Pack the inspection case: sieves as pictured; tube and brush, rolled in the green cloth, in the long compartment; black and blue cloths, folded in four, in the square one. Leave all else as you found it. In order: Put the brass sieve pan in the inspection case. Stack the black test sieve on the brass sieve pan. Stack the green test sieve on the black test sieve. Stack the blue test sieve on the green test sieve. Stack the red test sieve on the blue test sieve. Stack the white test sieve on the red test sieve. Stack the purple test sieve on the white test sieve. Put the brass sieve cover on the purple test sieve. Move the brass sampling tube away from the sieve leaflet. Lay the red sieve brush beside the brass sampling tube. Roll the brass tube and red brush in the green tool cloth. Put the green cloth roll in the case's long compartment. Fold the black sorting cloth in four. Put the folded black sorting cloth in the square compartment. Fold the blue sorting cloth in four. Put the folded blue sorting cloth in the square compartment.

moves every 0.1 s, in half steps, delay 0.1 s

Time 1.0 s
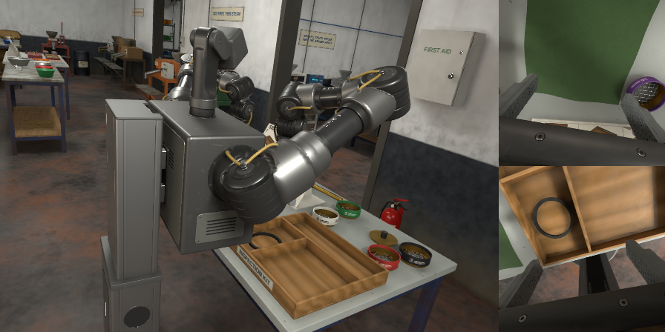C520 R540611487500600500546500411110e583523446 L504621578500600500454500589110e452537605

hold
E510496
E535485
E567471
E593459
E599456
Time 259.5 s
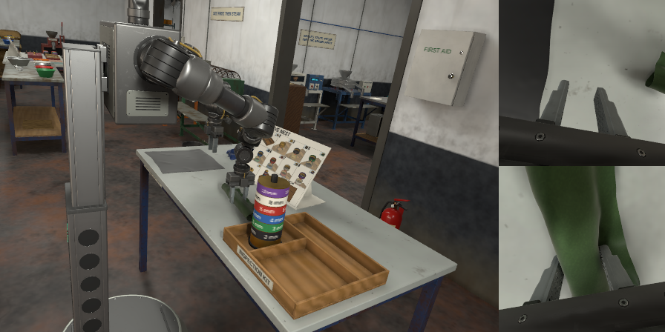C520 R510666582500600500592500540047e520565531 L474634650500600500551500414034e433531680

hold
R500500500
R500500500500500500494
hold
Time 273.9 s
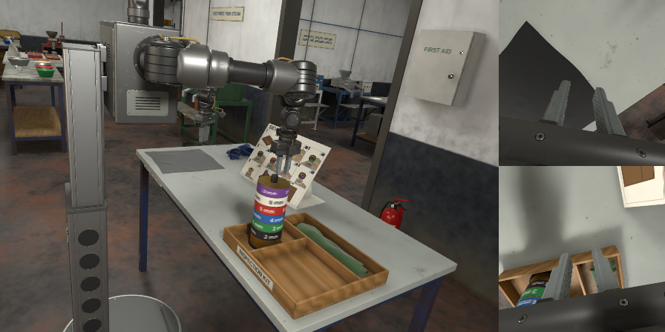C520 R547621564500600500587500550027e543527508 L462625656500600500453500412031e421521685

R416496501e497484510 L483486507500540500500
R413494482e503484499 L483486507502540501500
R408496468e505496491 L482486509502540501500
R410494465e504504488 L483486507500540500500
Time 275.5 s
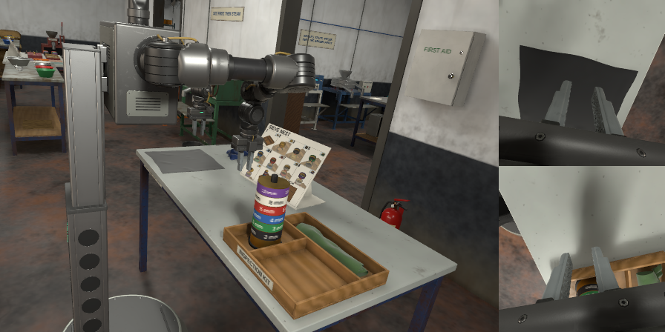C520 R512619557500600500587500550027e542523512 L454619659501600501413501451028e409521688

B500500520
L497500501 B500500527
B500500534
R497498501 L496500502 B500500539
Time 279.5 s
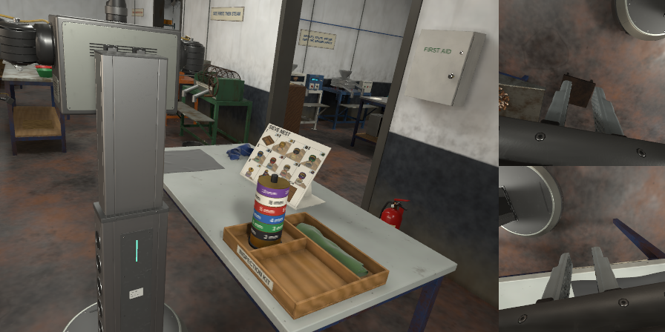C520 R368619630500600500441500581027e409523664 L272619561499600501558501419028e249521514

hold
L500500500
hold
hold
B501500500
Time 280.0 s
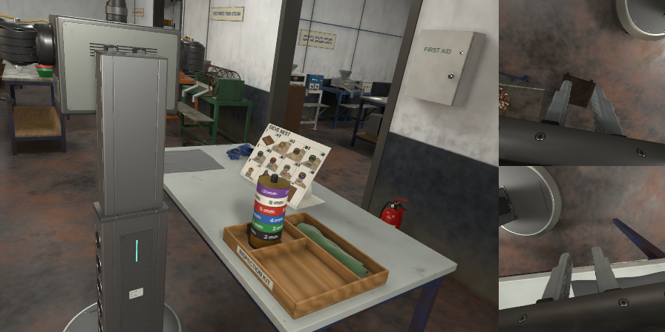C520 R368619630500600500441500581027e410523664 L272619562499600501558501419028e249521514

B507500500
B517500500
B528500500
B539500500
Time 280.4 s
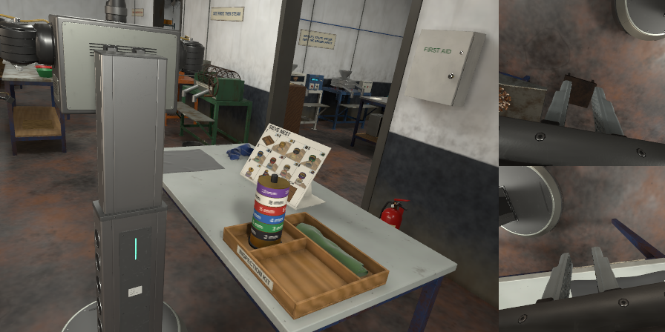C520 R366619633500600500441500581027e408523667 L270619564499600501558501419028e247521516

B548500500
B556500499
B561500499
B566500499
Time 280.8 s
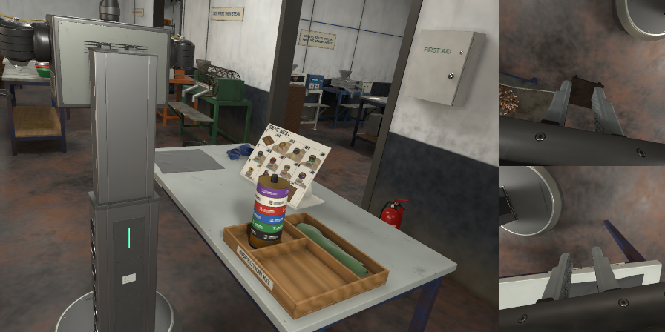C520 R355619650500600500441500581027e398523682 L259619582499600501558501419028e237521532

B569500500
B573500500
B572500500
B572500499
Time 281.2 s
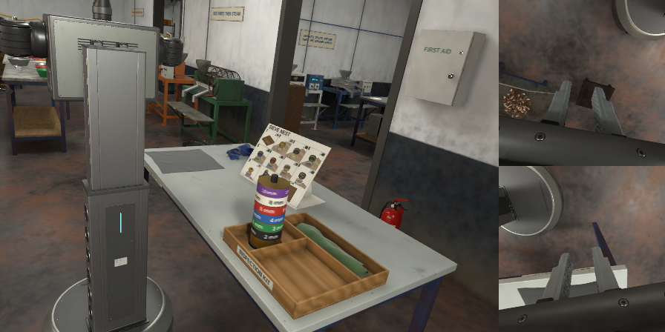C520 R339619674500600500441500581027e383523705 L243619606499600501558501419028e222521555

B568500499
B563500499
B556500500
B548500500
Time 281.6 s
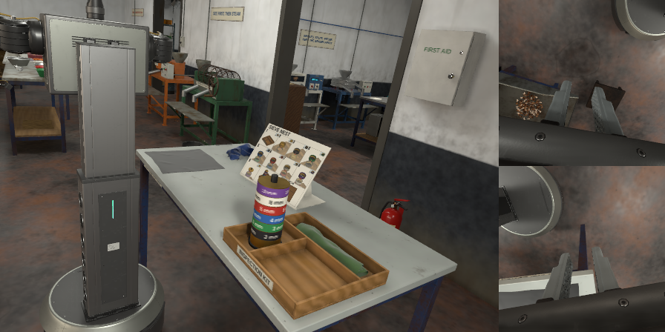C520 R323620699500600499442501581027e365523733 L227619632499600500558501418028e203521584

B539500500
B530500499
B520500500
hold
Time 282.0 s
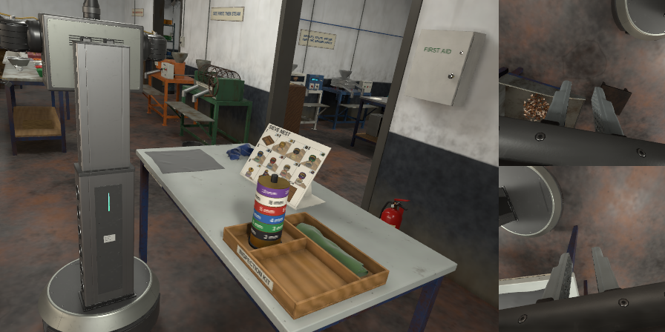C520 R316620710500600499442501581027e359523743 L220620642500600500558500418028e197521593

B502500497
B499500492
B500500484
B500500478
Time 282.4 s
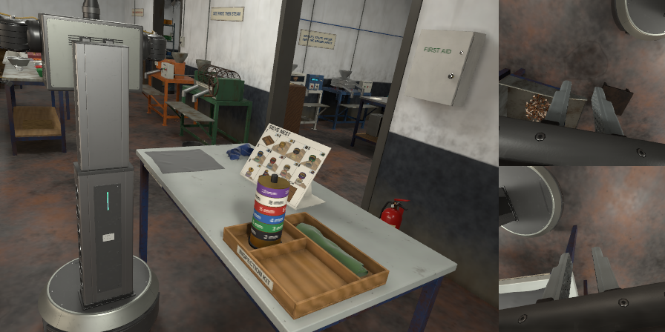C520 R317619711500600500443500582027e359523745 L220619644499600501557501418028e196521597

B500500471
L501500505 B500500465
R503500499 B500500457
B500500452
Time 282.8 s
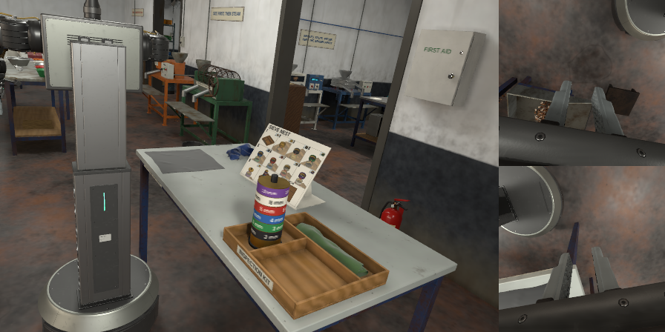C520 R327619714500600500452500587027e373523743 L224619659500600501548501412028e195521614

B499500446
R502500501 B500500441
L501500503 B500500436
R502500501 B500500431
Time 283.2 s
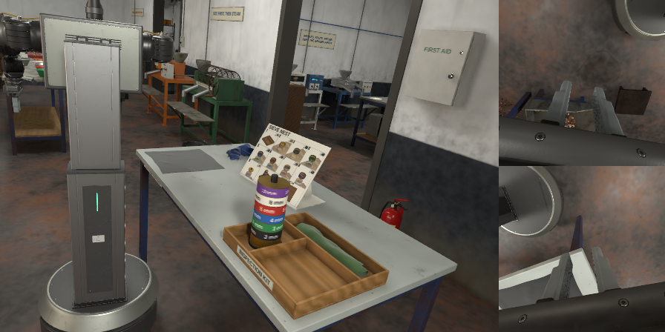C520 R345619717500600500466500594027e395523738 L234619679500600501533501406028e198521640

B500500426
B500500422
B500500419
R502500500 B500500416
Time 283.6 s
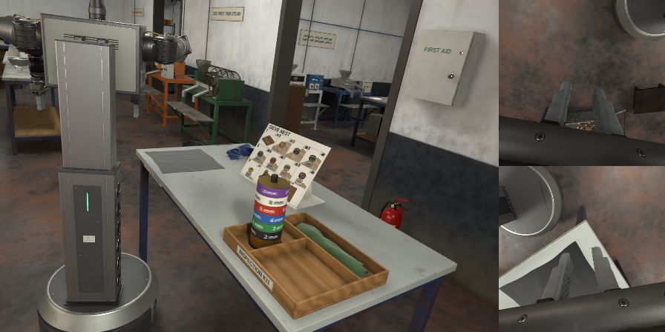C520 R369620717500600500488500599027e422523726 L252619703500600501512501401028e209521673

B500500413
L502500500 B500500412
B500500411
R502498498 B500500410
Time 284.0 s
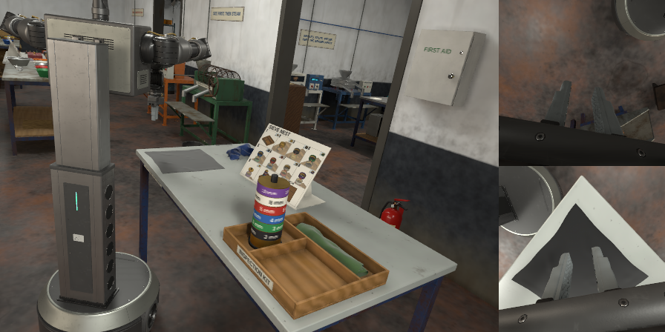C520 R395620710500600500512500599027e449523706 L279619726500600501487501401028e229521707

B500500409
B500500409
B500500409
B500500410
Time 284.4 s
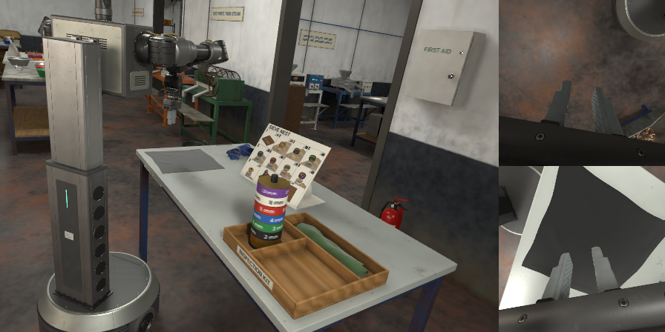C520 R420619696500600500537500593027e471523679 L311619741500600501462501407028e258521736

B500500412
B500500416
B500500419
B500500420
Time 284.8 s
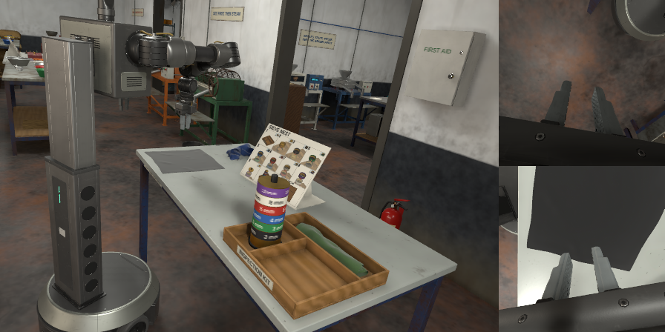C520 R439619677500600500559500581027e484523648 L344619748500600501441501419028e292521755

B500500425
B500500430
B500500434
R499500501 B500500439
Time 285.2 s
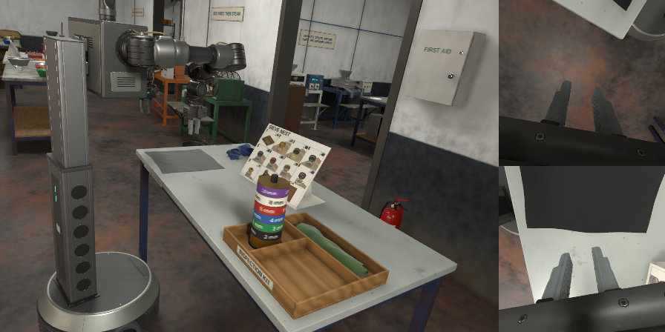C520 R450619661500600500572500569027e489523627 L370619747500600501427501431028e315521763

L497500500 B500500444
B500500450
B500500456
B500500462
